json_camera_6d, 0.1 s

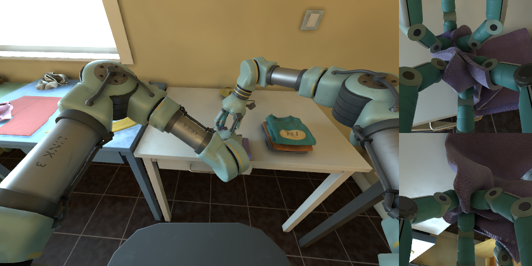R 89 -16 639, -34 75 57, -6 59 -81, 10, tips 0 -14 145, 11 7 144, -10 6 144. L 93 15 587, 13 -19 97, 98 -14 -16, 10, tips 0 15 145, 7 -8 143, -11 -6 144. Base. Head 0 41. Camera 1305, 0 -75 -66
{"right": {"position": [0.089, -0.016, 0.639], "rotation": [0.937, 0.311, 0.156, -0.059, 0.586, -0.808], "gripper": 0.010, "thumb": [0.000, -0.014, 0.145], "index": [0.011, 0.007, 0.144], "middle": [-0.010, 0.006, 0.144]}, "left": {"position": [0.093, 0.015, 0.587], "rotation": [-0.169, -0.971, -0.169, 0.977, -0.142, -0.157], "gripper": 0.010, "thumb": [0.000, 0.015, 0.145], "index": [0.007, -0.008, 0.143], "middle": [-0.011, -0.006, 0.144]}, "base": [0.000, 0.000, 0.000], "head": [-0.001, 0.719]}

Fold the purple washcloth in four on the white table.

{"right": {"position": [0.104, -0.015, 0.641], "rotation": [0.925, 0.335, 0.181, -0.056, 0.590, -0.805], "gripper": 0.000, "thumb": [0.000, -0.007, 0.141], "index": [0.002, 0.001, 0.139], "middle": [-0.002, 0.001, 0.139]}, "left": {"position": [0.113, 0.018, 0.586], "rotation": [-0.015, -0.982, -0.186, 0.990, 0.012, -0.141], "gripper": 0.000, "thumb": [0.000, 0.008, 0.143], "index": [0.005, -0.002, 0.141], "middle": [-0.004, -0.003, 0.141]}, "base": [0.000, 0.000, 0.000], "head": [-0.001, 0.721]}
